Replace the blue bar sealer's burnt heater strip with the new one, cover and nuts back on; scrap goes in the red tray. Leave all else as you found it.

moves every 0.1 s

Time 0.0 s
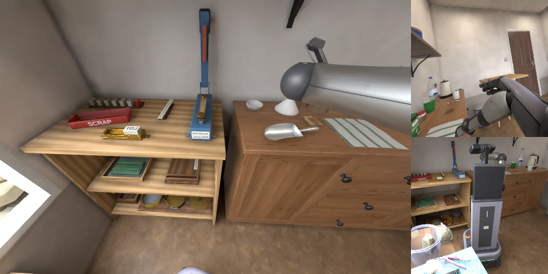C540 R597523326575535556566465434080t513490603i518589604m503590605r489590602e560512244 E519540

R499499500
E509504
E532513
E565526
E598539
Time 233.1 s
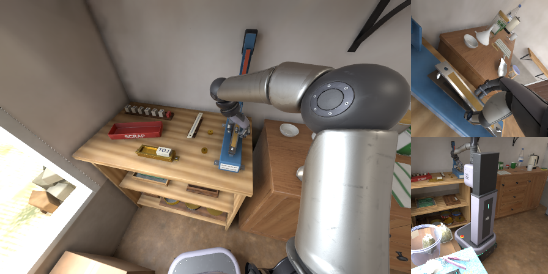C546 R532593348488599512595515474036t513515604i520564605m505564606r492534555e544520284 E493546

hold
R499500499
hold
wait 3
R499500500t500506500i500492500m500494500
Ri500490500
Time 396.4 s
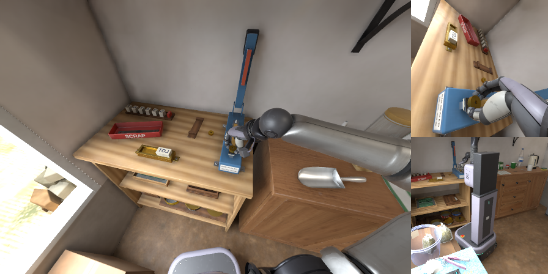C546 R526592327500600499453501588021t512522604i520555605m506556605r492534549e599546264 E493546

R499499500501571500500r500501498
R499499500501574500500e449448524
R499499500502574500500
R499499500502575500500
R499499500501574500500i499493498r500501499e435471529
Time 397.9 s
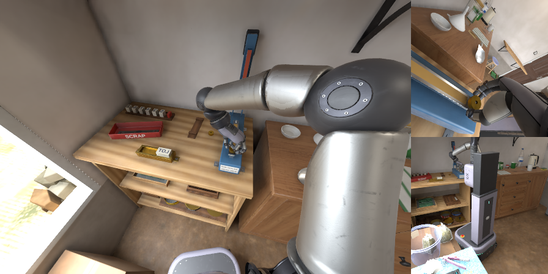C546 R526593327500600500588500453027t512519604i521558605m506559605r492536547e543518282 E493546

R499500499500458500500i500503500m500503500r500499502e511490485
R500499499500443500500r500499504
R500499499500433500500t501499500r500498505e532488476
R500499499500428500500r500498505
R499499499500426500500t501500500i499501500r500499505e552497474
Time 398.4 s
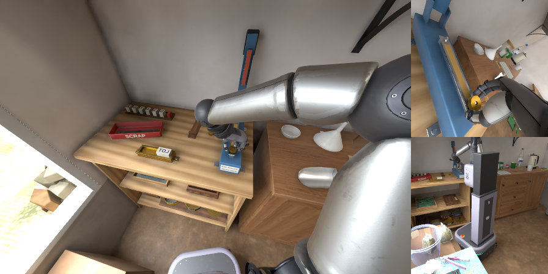C546 R526593327500600500597500526032t512516604i521561605m506562605r492534551e552513274 E493546

R498499499500426500500e563508476
R497499498500426500500e583531486
R498500499500426500500e595558493
R499500500501427500500r500500501e593573492
R500499501501427501500e579580488
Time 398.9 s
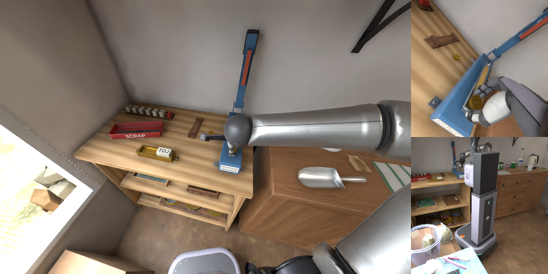C546 R525593326500600498526502597033t513517604i520562605m506562605r492533555e583527269 E493546

R500499500502429500500
R501499500502431500500
R501499500502432500500
R500499501501432500500
R499498501501436501500t500504500i500495500m500495500
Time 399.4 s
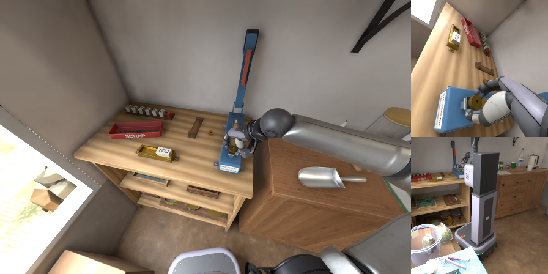C546 R525593326500600499434501575033t513517604i520562605m506562605r492533556e600549264 E493546

R499499501501443501500e498511514
R499499500501457501500t500504500m500495500
R499499500501473501500t500504500i500496500m500496500
R499499500501493500500
R499499499500513500500t500502500i500499500
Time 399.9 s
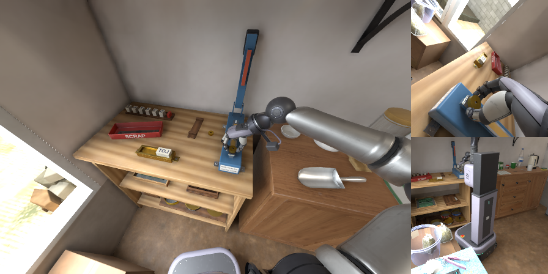C546 R526593327500600500405500530023t513521604i520557605m506556606r492533556e599551268 E493546

R499500499500533500500t500508498i500497499m500496498r500501498
R499500499500549500500t501515496i499494498m499493497r500500497
R499499499500559500500t502516496i499493498m499492497e501489488
R499499499501564500500t502516496i499491498m499491497r500500498e495483496
R499499500501567500500m500491497r500500498e487477507
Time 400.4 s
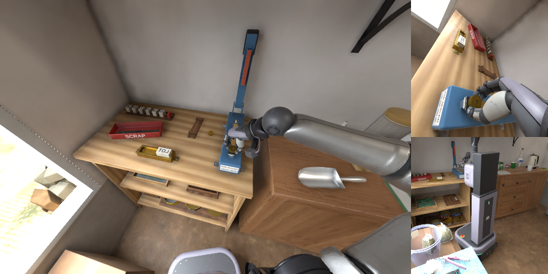C546 R526593326501600499441501580021t512523604i520556605m505556605r492534553e600548264 E493546

R499499500501570500500r500500498
R499499500501572500500r500500498
R499499500501573500500e449451528
R499499500502574500500r500500498
R499499500502574500500
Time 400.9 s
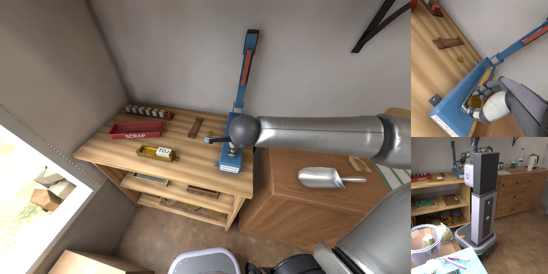C546 R526593327500600498535502594020t512523604i520556605m505556605r492534550e585531273 E493546

R499499500502574500500
R499499500501574499500t503516495r500501498
R499499500500574499500
R499499499500574499500t503515496i498493498m500493498e441486514
R499499499500572499500t502511497i499495498m500495498e438484505
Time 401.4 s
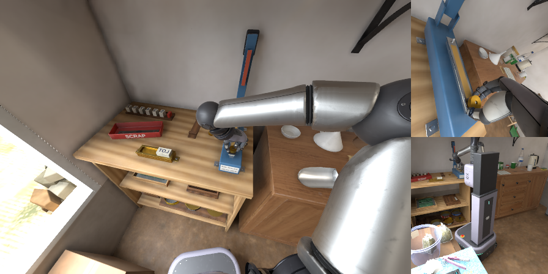C546 R526593327500600499599501517020t512522604i520555605m505555605r492535548e560522282 E493546

R498498499501564499500t500504499i500498499m500498499e446487501
R498498500501550500500t499500500i500501500m500501500r500500501
R498498500501520500500t500498500i500502500m500502500
R499499500501490500500t500497500i500503500m500503500
R499499499500461500500t501495500i500504500m500503500e511490487
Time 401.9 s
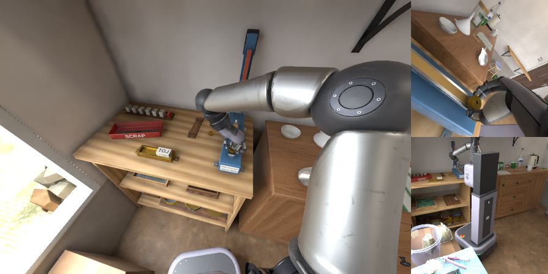C546 R526593327500600500593500463025t512520604i520558605m505558606r492535548e546518282 E493546

R499499499500442500500i500505500m500505499r500499503
R500499499500432500500t501498500i500503500m500504500r500499505e534490477
R499499499500427500500m500502500
R499499499500426500500r500500504e553501474
R499499499500426500500
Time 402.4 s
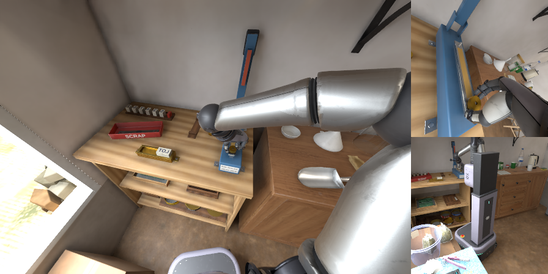C546 R526593327499600500587501549033t513516604i520562605m505562605r492534553e559515273 E493546

R498500498500426500500r500500502e577530481
R498500498500426500500e588555488
R498499499501426500500e586571489
R500499501501427500500e574577487
R500499500502429500500
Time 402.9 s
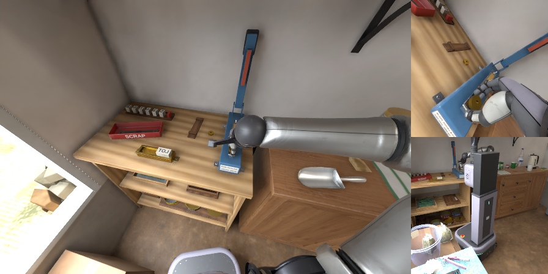C546 R525593326500600498501502600033t513516604i520562605m505562605r492534555e590534267 E493546

R500499500502431500500
R500499500501432500500
R500499501501433501500t500501500m500499500
R500499501501438501500t500505500i500495500m500495500
R500499501502445501500
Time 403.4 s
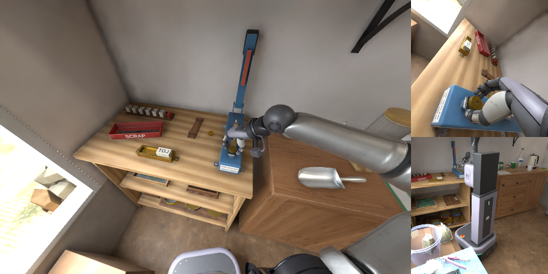C546 R525593326500600498420501560031t513517604i520561605m505561605r492534555e600550265 E493546

R499499501501460501500t500505500m500495500
R498499500501476501500t500504500i499496500m500496500
Rt500503499i499498499m500498499
Rt500510497i499496499m500496498r500500498
Rt501517495i499494498m500494497
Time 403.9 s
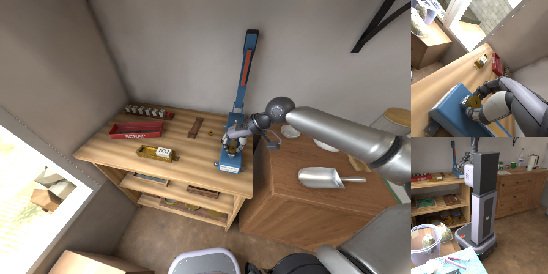C546 R525593327500600500404500528023t513521604i520556605m505556605r492534555e598551268 E493546

Rr500500497
R499499500500503500500i499493499m500493498e502504499
R499499500500515500500r500500498
R499499500500529499500r500500498
R499499499500545499500i499493498r500500498
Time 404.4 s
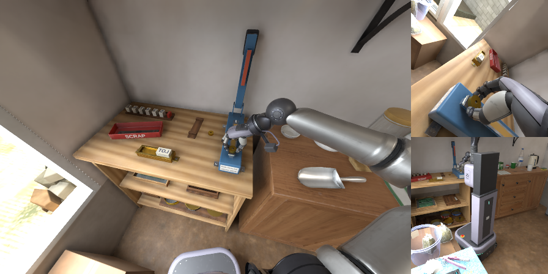C546 R526593327500600499408500540021t513522604i520556605m506556605r492534551e599551267 E493546

R499499499500556500500
R499499499500563500500r500500498e497484493
R499499500501566501500e489480504
R499499500501569500500
R499499500501572500500m499492497r500501498e466459522
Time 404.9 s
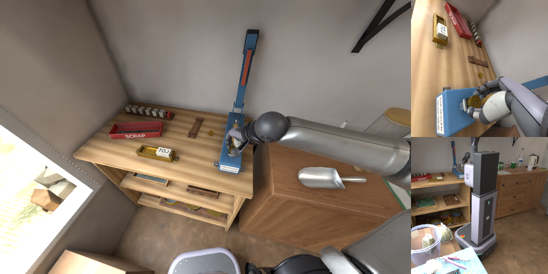C546 R526593326500600499469501595021t512523604i520556605m506556605r492534549e597544265 E493546

R499499500501573500500
R499499500502574500500
R499499500502574500500
R499499500501575500500r499501499
R499499500501575500500
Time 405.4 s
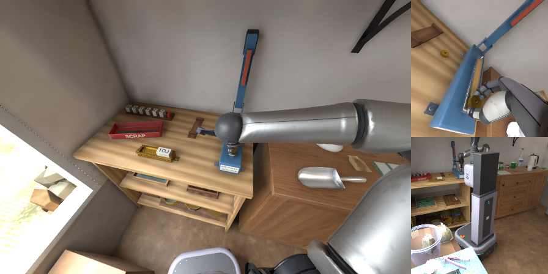C546 R526593327499600499565501576021t513522604i520556605m505555605r492535547e576526276 E493546

R499499500501574499500
R499499499500574499500e443487517
R499499499500573499500t501514496i499494498m500494498r500501500e439485508
R499499499500566499500t500507498i500497499m500497499e440484501
R499498499501556499500t500499500i500501500m500501500r500499500e446487496
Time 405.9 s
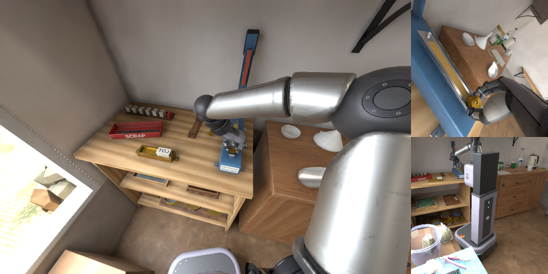C546 R526593326500600499599500483021t513522604i520556605m505555605r491536546e551519282 E493546

R499498499501529500500t500498500i500502500m500502500r500499500e464490493
R499498499501499500500t500497500i500503500m500503500
R499499499501468501500t501497500i500504500m500504500
R499499499500447500500t501497500e520488482
R499499499500434500500t500498500i500503500m500503500r500499503e535490479
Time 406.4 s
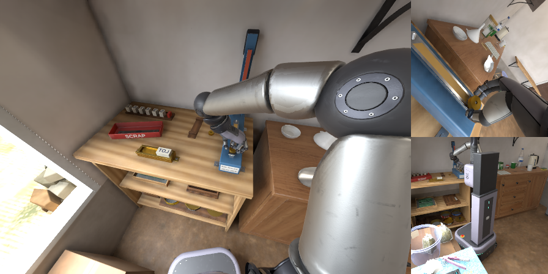C546 R526593327500600500599500485029t513518604i520560605m505560605r491535547e544514277 E493546

R499499500500429500500r500499504
R499499500500427500500r500500506e552497474
R499499499500426500500r501499505e562506476
R498500498500426500500r501499505e582528485
R498500498500426500500e596555493
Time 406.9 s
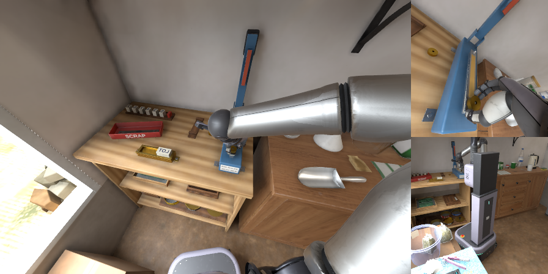C546 R526593327499600499564501576032t513517604i520562605m505562605r492534554e566515269 E493546

R498500499501426500500r500500502e595574494
R500499501501427500500e582581490
R501498501502428500500
R501498500501431500500
R500499500501432500500
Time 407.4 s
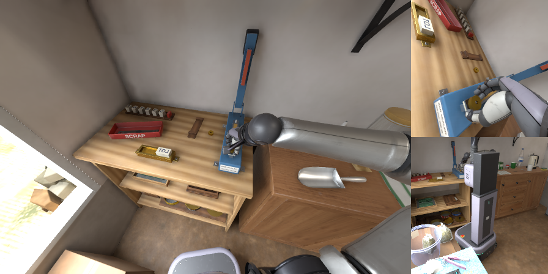C546 R525592326500600498468501595032t513517604i520562605m505562605r492534555e597543265 E493546

R500499501501432501500
R499499501501435501500t500504500i500496500m500495500
R500499501502443501500
R499499501502455501500t500504500i500496500
R498499500501472501500t500503500i500496500m501496500
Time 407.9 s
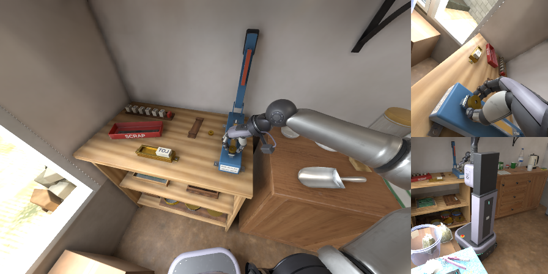C546 R526592327500600499408501540025t513520604i520558605m505557605r492534555e599550267 E493546

R498499500501491501500t500503500
R499499499500512500500t500504499i500499500m500498499e504503495
R500499499500530499500t501511497i499497499m500497498r500500498
R499499499500547499500t501517495i499494498m499494497
R499499499500558500500t502515496m500493497r500500497
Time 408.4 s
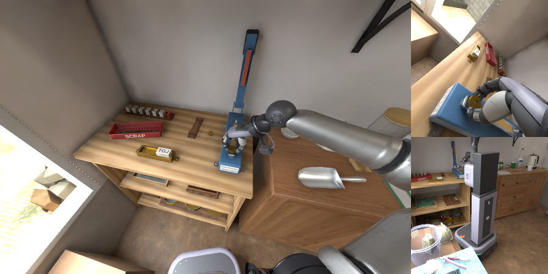C546 R526593326501600499416501554021t512523604i520557605m505556605r492534554e600550265 E493546

R498499500501564500500t502515496i499492498m500491497e496481494
R499499500501567501500r500500498e488478505
R499499500501569501500r500500498
R499499500501572501500r500500498e463458522
R499499500501573500500
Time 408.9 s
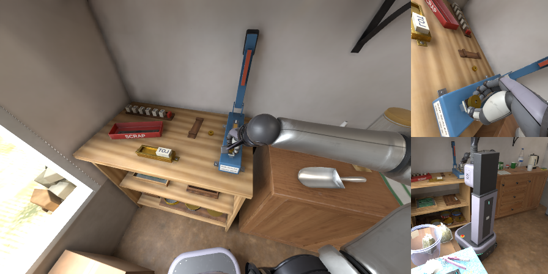C546 R526593326500600498492502600021t512523604i520556605m506556605r492534551e594539267 E493546

R499499500502574500500r500500498
R499499500502574499500e436461531
R499499500501575499500
R499499500501574499500t502515496r500501498
R499499500501574499500
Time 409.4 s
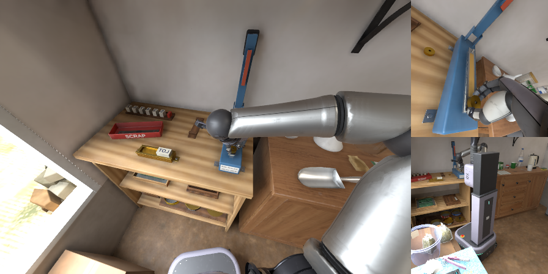C546 R526593327499600499582501557021t512522604i520555605m506555605r492534549e570524279 E493546

R499499499500574499500e440484513
R499499499500573499500t502513497i499495499m499494499e436482504
R499498500501565500500t501505499i500498500m500498500e443485500
R498498500501552500500t500499500i500501500m500501500r500500501
R499499500501523500500t500498500i500502500m500502499
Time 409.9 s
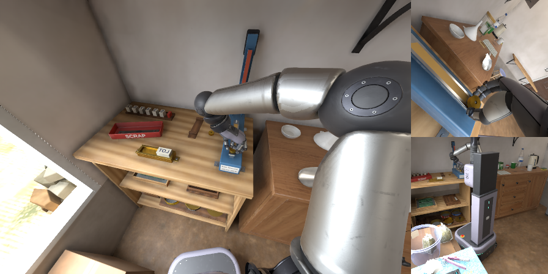C546 R526593326500600500594500466022t512521604i521556605m505556606r492535548e547518282 E493546

R499499500501493500500t500497500i500503500m500503499
R499499500501463500500t500496500i500504500m500503500e510491487
R499499499500444500500i500503500m500503500
R499499499500432500500m500503500e533490477
R499499499500428500500r500499503
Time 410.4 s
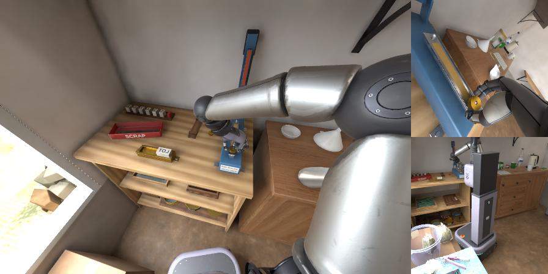C546 R526593327500600500600500508031t512517604i521561605m505560605r492535549e551515277 E493546

R499499499500426500500i499501500r500499505e552499474
R499499499500426500500e562509475
R498499498500426500500r500500504e578530483
R498499499500426500500i500501500e588553488
R498499499501426500500r500500502e587570489
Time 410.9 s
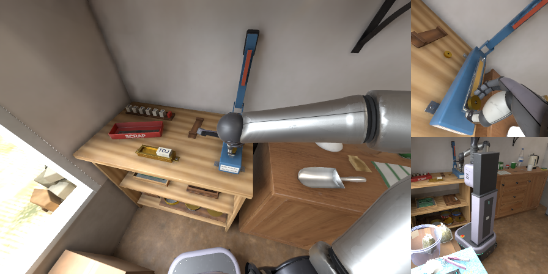C546 R526593327499600499543502590032t512516604i520562605m505562605r492534554e577522269 E493546

R500499500501427500500e575576486
R501499500502429500500
R501499500502431500500
R500499501501432500500
R499500501501433500500
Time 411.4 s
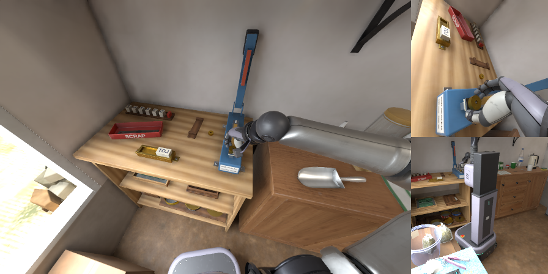C546 R525593326500600498448501585033t512516604i520562605m505562605r492534555e599547264 E493546

R499499501501437501500t501505500i500496500m500496500
R499499501502444501500
R499498500501458501500i500496500m500496500
R499499500501475501500t500504500i500496500m500496500
Rt500501500i500500501m500501500
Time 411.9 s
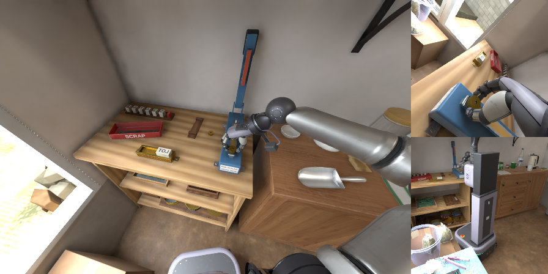C546 R526593327500600499405500531024t513520604i520558605m505557605r492534555e598550268 E493546

Rt500506499i500498500m500498500r500500499
Rt501513496i499495498m500496498r500500497
Rt501516495i499493497m500493497
R499499500500502500500t501519494i499492497m499492497
R498499500500513500500t502526490i499488497m499489496r500500498e504504495
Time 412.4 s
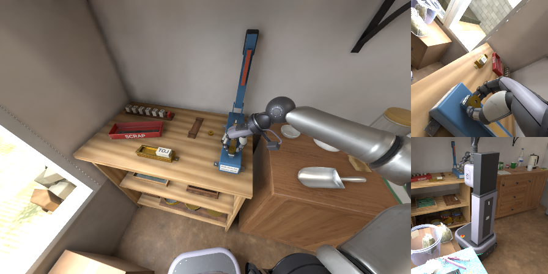C546 R526593327500600500404500528021t513523604i520556604m505556604r492534553e598550268 E493546

R498499500500527500500t502527489i498488496r500500498
R499499500500543499500t503528488i498486496m500487495r500500498
R499499500500555499500t503528488r500500498
R498499500501563500500r500500498e497482492
R498499500501566500500r500500498e491479502
